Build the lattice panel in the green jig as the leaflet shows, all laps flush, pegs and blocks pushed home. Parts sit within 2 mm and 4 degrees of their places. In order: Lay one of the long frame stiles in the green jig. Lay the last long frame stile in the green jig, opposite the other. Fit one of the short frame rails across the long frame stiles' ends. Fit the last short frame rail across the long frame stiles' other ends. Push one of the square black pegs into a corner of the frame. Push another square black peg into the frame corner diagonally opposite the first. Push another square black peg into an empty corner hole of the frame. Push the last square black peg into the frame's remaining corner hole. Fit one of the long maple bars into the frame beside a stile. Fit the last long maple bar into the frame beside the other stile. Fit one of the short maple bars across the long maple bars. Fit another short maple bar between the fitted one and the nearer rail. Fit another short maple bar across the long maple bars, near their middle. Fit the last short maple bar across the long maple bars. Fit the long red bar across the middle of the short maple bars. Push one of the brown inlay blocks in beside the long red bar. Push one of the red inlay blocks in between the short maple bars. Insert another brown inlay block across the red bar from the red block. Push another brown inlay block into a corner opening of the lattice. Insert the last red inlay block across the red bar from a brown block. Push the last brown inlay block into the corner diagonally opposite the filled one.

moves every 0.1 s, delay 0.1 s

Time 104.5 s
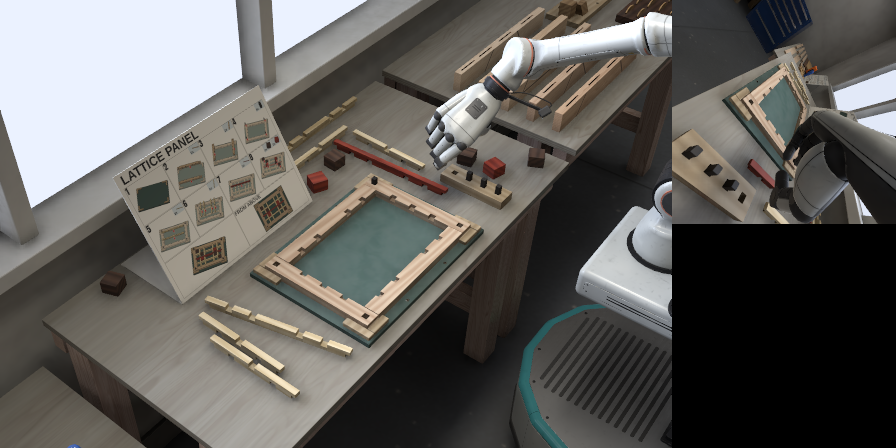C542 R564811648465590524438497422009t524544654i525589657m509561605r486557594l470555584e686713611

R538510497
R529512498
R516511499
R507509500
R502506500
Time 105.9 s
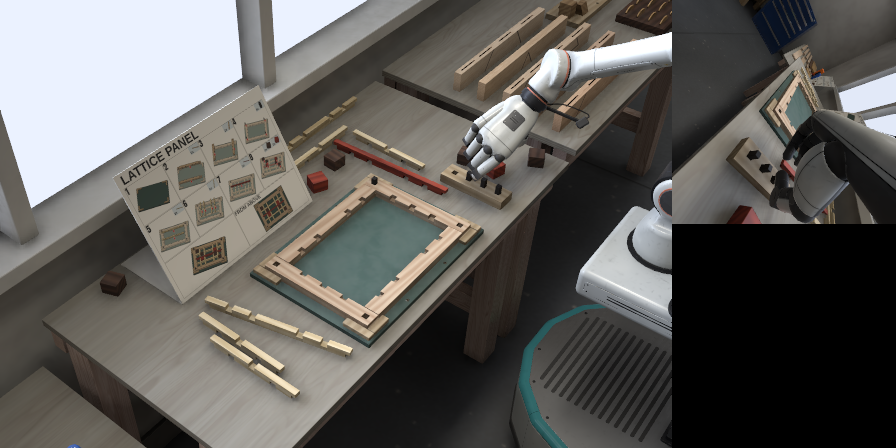C542 R582817646466591525437498422009t524544654i525589657m509561605r486557594l470555584e697714603

hold
hold
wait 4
R501504501501500500500
R501510501
R501515501
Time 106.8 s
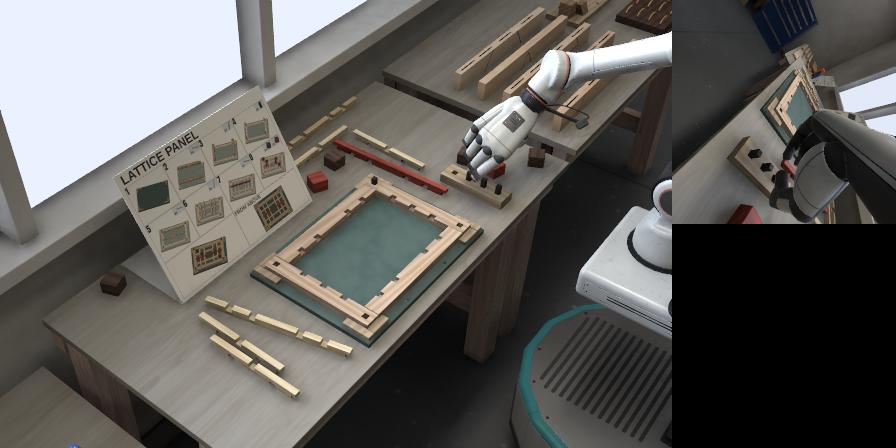C542 R582819646466590526437499422009t524544654i525589657m509561605r486557594l470555584e697714604

R502516500
R501514500501501500500
R501509500
R501505500500500500500
hold
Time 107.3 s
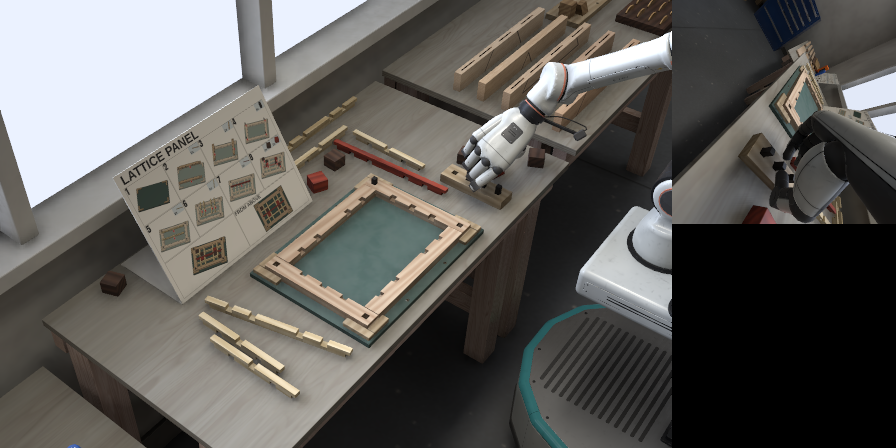C542 R583826646467590527437500423009t524544654i525589657m509561605r486557594l470555584e694713606

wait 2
Rt500505500i501495500
hold
Ri500495500
Rt500503500i500495500
Ri500495500
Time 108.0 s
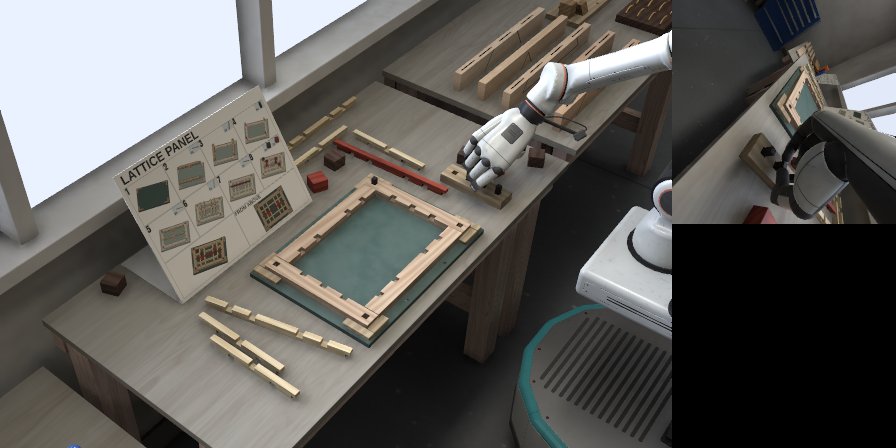C542 R583826647467590527437500422003t524549654i526584657m509561605r486557594l470555584e694713606

Rt500503500i501494499
Rt500499500i500499499
Rt501501499i501497498m500501499r500501499l500500499
Rt501504497i501496497m500500495r500500496l501500496
hold
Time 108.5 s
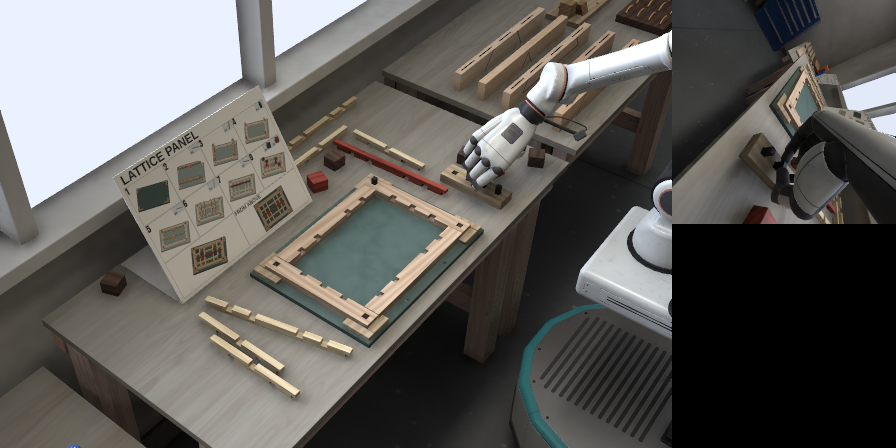C542 R583826647467590527437500422000t524549655i526581657m509561605r486557593l470555584e694713606

Rt500505498i500495498m500500495r500500496l501501496
Rm500500495r500500496l501501496
Rr500501496
Rm500500496r500501496l500501497
Rm500500496r500501496l500501497
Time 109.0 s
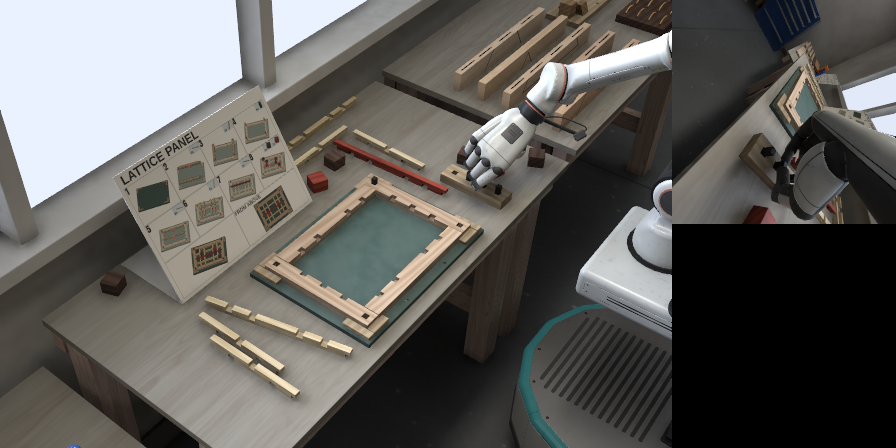C542 R583826647467590527437500423000t524551654i526579656m509562597r486557587l470556578e694713606

R500496500
R501491500m500500496r499501496l500501497
R500482499
R498473497m500501497r499502498l500501498
R492470488
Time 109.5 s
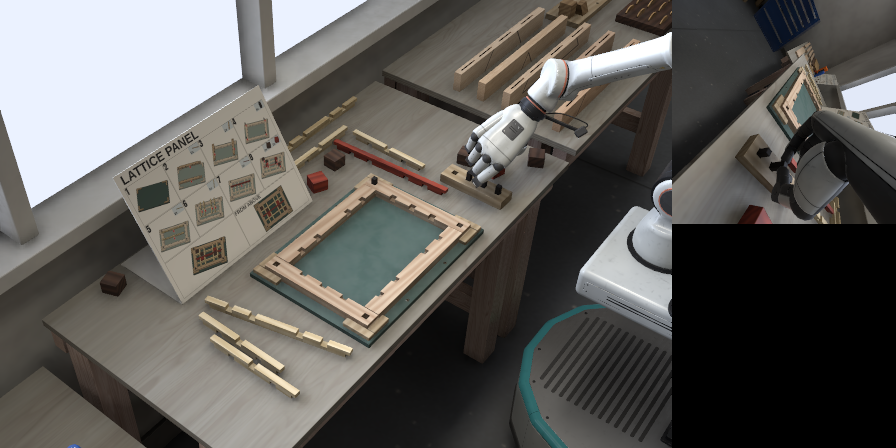C542 R583822646466590527437500422000t524551654i526579656m509562591r486558581l469558573e696714604

R482474475m500502499r500502499l500501499
R474481463
R471490458
R470495456
R469498455
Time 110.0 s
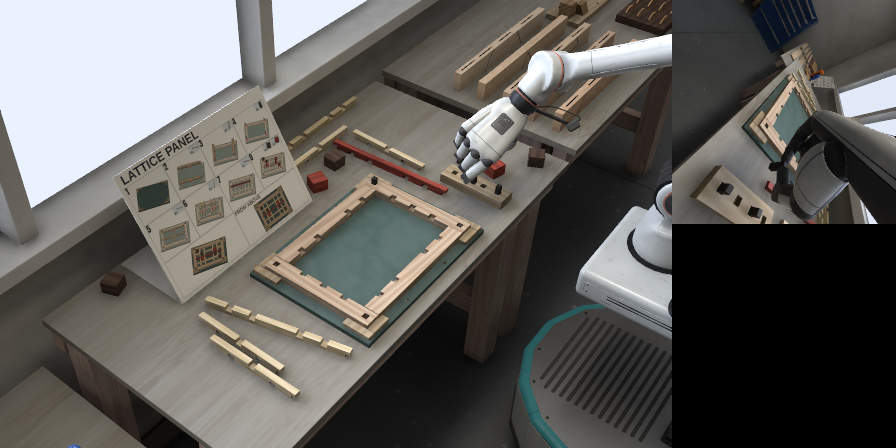C542 R572810632468591528436501423000t524551654i526579656m509564589r486560580l469559572e700714605

R469499455
R470499455
R470499455
R470499455
R469499454
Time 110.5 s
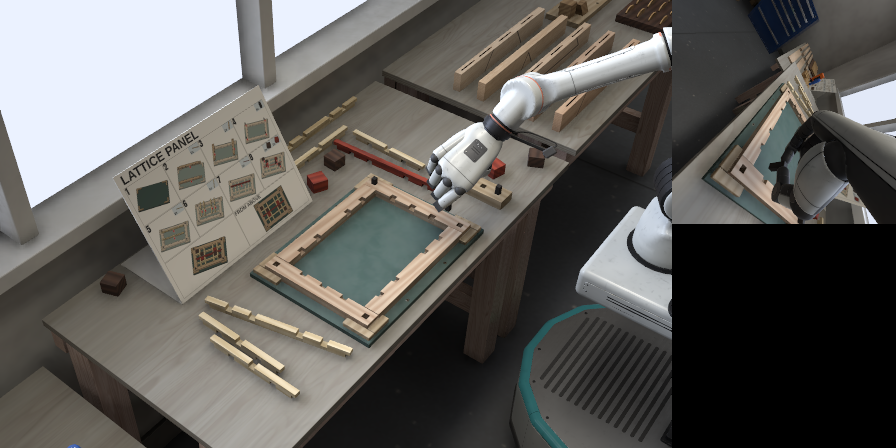C542 R555810608468591528436502423000t524551654i526579656m509564589r486560580l469559572e690713610

R469499455498499502500
R470499455
R469499454
R470498455
R469498455
